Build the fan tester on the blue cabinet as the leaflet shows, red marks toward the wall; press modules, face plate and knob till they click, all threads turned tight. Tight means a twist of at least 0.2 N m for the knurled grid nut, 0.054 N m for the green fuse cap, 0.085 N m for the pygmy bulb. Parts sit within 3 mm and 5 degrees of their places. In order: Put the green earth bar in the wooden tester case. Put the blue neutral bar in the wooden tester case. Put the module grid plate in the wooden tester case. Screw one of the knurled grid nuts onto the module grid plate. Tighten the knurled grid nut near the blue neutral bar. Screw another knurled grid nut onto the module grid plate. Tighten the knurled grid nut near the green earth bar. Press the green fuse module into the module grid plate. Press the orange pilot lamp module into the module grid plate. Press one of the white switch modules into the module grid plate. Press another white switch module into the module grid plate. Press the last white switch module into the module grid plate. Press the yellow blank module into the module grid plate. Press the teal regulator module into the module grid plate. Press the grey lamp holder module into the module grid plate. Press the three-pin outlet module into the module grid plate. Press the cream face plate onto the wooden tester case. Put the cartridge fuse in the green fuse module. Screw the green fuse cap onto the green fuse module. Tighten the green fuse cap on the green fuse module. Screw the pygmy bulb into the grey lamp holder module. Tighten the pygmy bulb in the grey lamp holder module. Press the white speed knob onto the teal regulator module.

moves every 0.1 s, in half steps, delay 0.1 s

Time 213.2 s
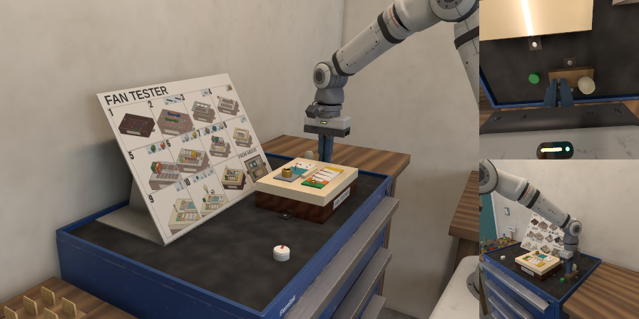C518 R557586520501600499415501553005e601482452

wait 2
R500488500
R500472497
R498444490
R492420475
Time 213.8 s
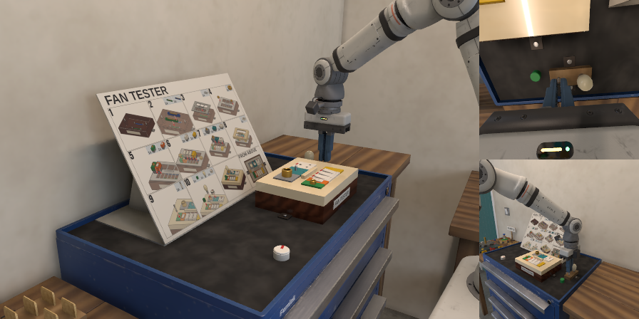C518 R557581519500600499415501553005e602481449

R484410442
R474416410
R468444386
R465472378
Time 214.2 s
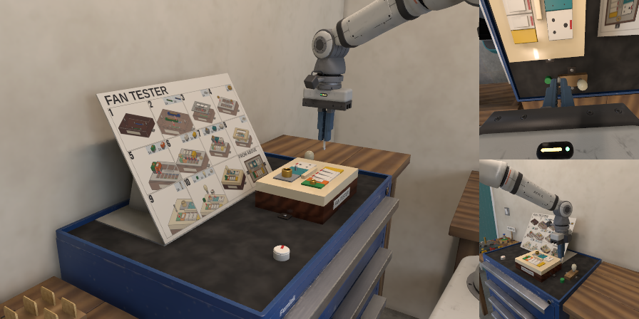C518 R552564503501600500415501553005e608475435

R463492374
R463498371
R463502371
R465502378
